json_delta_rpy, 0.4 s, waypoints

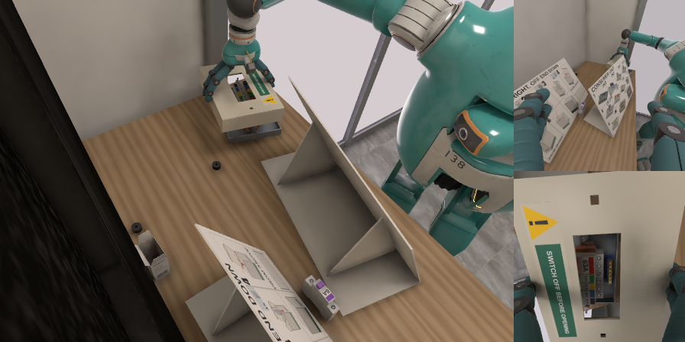R 198 -561 128, 1 1 -100, 81 -59 1, 126, tips 0 -85 139, 12 86 138, -12 86 138. L 453 116 409, -9 -91 -40, -100 10 1, 126, tips 0 75 145, 12 -74 147, -12 -74 147. Base. Camera 818 -150 739, -55 -30 -78, -55 83 7

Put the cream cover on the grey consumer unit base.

{"right": {"position": {"x": -47.5, "y": -13.5, "z": -5.2}, "rotation": {"roll": 0.0, "pitch": -0.1, "yaw": -2.3}, "thumb": {"thumb_x": 0.0, "thumb_y": 37.0, "thumb_z": 11.0}, "index": {"index_x": 0.0, "index_y": -33.0, "index_z": 11.0}, "middle": {"middle_x": 0.0, "middle_y": -32.0, "middle_z": 11.0}}, "left": {"position": {"x": -0.7, "y": 0.4, "z": 3.5}, "rotation": {"roll": -0.1, "pitch": -0.4, "yaw": 0.0}}, "base": {"forward": 0.0, "left": -0.1, "turn_left": 0.0}}
